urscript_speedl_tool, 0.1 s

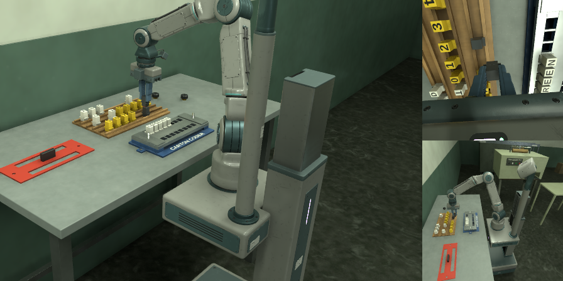R -199 619 1635, -1 100 0, 81 1 -58, 19. Base. Camera 723, 3 43 90, 100 -7 0

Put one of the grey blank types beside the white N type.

speedl(in_tool([0.029, 0.217, -0.005, 0.00, 0.00, 0.00]), a=5)
rq_move(234)
set_base([0.000, 0.000, 0.00])
